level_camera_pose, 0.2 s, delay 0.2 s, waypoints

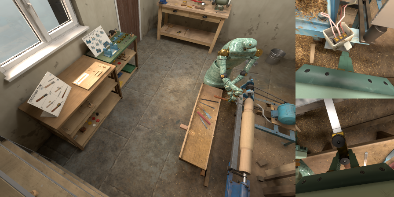R 1183 1631 1202, -13 99 6, -43 0 -90, 24. L 1353 1760 1368, 61 71 -35, -51 1 -86, 0. Base. Camera 2059, 0 80 60, 100 0 0
R796908551487599506457500410024 L838940592561571465449501414000 B500500500

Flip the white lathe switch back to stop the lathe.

R796907551486599507457500410000 L839940592561571465449501414000
